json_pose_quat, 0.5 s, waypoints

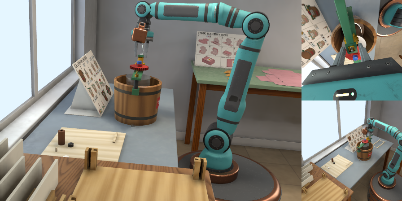R 511 -29 321, -2 17 -98, -99 -13 -1, 40. Base. Camera 168 1664 645, 15 -94 -31, -98 -18 8
{"arm": {"position": [0.511, -0.029, 0.321], "rotation": [0.060, -0.750, 0.655, 0.064], "gripper": 0.040}, "base": [0.000, 0.000, 0.000]}

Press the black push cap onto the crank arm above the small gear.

{"arm": {"position": [0.513, -0.021, 0.350], "rotation": [0.059, -0.755, 0.651, 0.063]}}
